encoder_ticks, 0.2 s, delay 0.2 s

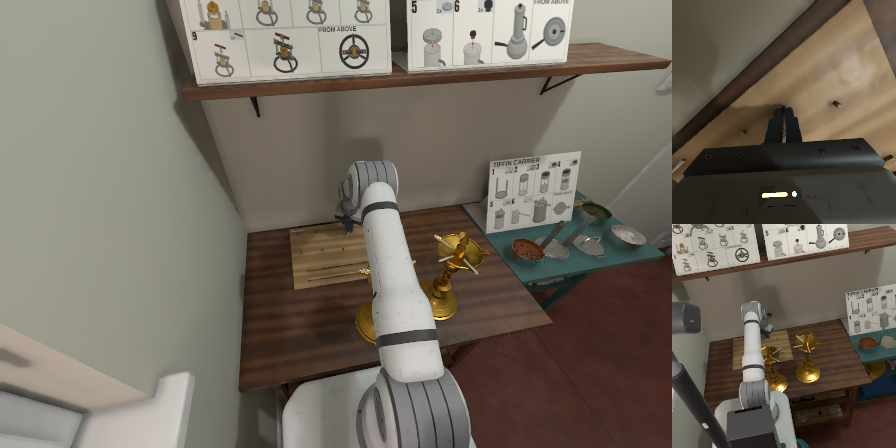R joints 5 67 69 -5 39 33, 749 -71 23, 10 -7 -99, -55 -83 0, 4. Torso joints 570. Base. Camera 4 134 823, 69 -14 -71, -19 -98 0
2103,2808,2828,1987,2490,2421,4,570,0,0,2048

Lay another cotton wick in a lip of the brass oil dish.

2104,2788,2839,1991,2501,2405,0,570,0,0,2048
